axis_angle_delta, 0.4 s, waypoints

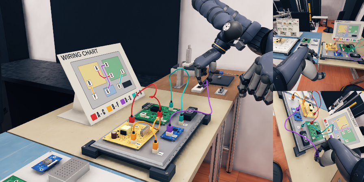R 387 -86 148, -10 -15 -98, 100 -1 -10, 0, tips 15 36 124, 18 57 125, 7 45 62, -10 41 56, -22 42 51. L 475 406 273, -12 -57 -81, -98 21 -1, 37, tips 15 -11 124, 15 -83 126, 7 -44 74, -10 -41 66, -22 -40 59. Camera 774 829 425, -12 -94 -31, -99 13 0

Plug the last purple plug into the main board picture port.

right position: 3.4 2.9 8.3; rotation: 0.69 -0.03 0.72 14.2; thumb: 0.4 2.3 -0.9; index: 0.3 -2.3 -1.0; middle: 0.0 0.0 0.0; ring: 0.0 0.1 -0.1; little: 0.1 0.0 0.0
left position: 0.0 0.0 0.0; rotation: 0.23 0.08 0.97 0.1; thumb: 0.0 0.1 0.0; index: 0.0 0.0 0.0; middle: 0.0 0.0 -0.1; ring: 0.0 0.0 0.0; little: 0.0 0.0 0.0
